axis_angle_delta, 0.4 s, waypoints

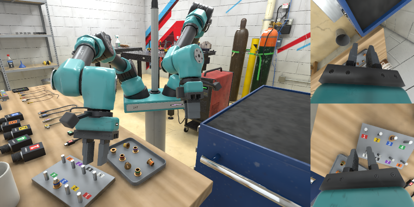R 886 -306 962, 44 -12 -89, -27 -96 0, 25. L 759 -9 999, 41 -2 -91, 91 -7 42, 25. Camera 1264 -222 1250, -92 16 -37, 17 99 0

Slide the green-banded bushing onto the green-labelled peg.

right position: -0.7 9.6 -1.8; rotation: -0.06 -0.24 0.97 6.8
left position: 3.1 -0.6 0.1; rotation: 0.49 -0.10 -0.87 22.2
